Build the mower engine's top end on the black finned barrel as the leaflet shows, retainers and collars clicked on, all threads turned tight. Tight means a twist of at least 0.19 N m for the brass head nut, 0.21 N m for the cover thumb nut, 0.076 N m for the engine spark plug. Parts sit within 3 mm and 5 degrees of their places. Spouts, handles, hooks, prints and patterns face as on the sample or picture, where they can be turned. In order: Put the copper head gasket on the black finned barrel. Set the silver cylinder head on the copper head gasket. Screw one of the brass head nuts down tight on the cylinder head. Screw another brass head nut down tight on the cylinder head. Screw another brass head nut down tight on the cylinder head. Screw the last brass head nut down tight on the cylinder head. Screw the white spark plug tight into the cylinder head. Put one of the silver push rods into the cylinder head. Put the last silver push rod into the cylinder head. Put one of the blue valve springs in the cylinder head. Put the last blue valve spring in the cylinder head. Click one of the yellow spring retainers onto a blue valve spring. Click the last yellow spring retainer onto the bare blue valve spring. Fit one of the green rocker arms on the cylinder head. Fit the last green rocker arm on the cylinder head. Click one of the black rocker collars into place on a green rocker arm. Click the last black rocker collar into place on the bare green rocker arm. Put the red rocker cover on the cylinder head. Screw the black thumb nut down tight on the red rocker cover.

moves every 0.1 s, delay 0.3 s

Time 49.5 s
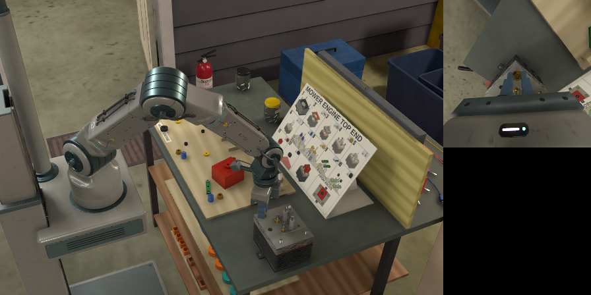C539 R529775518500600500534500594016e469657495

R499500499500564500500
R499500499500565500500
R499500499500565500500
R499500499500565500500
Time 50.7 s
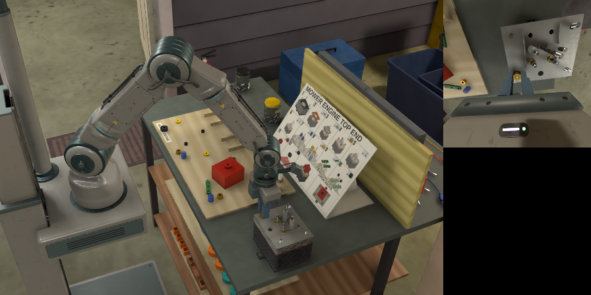C539 R530775518501600500524500403016e471651520

R497499500501565500500
R497499501501565500500
R497499501501564500500
R498499501500564500500
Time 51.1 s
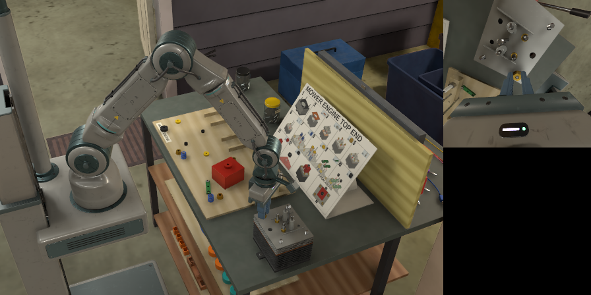C539 R530775518500600500439500420016e472651529

R498498501501565500500
R498498501501565500500
R499498501500564500500
R499498501500564500500e502507522
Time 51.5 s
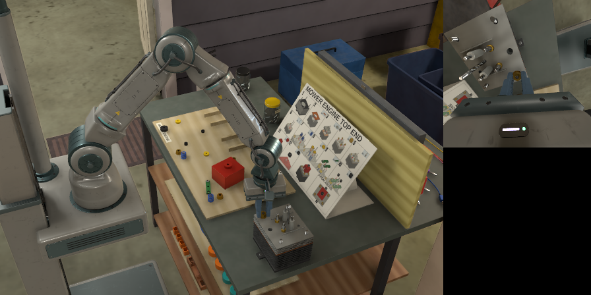C539 R530775517500600500400500497016e473653539

R499498501500565500500
R499498501500565499500
R500498500500565499500
R500498500500560499500
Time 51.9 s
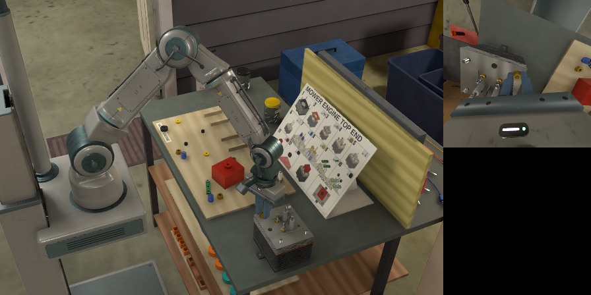C539 R529776518500600500445500583016e474657550

R500498500500540500500
hold
hold
hold
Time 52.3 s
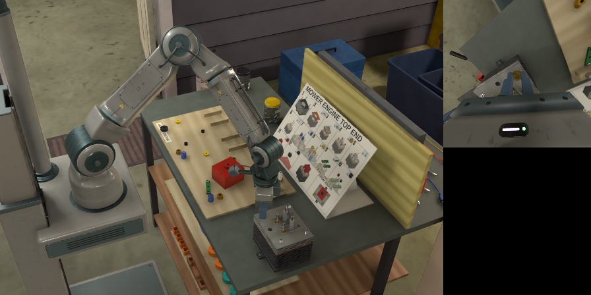C539 R529776518500600501518500598016e475661557

R500498500500500500512
hold
R499499500
hold
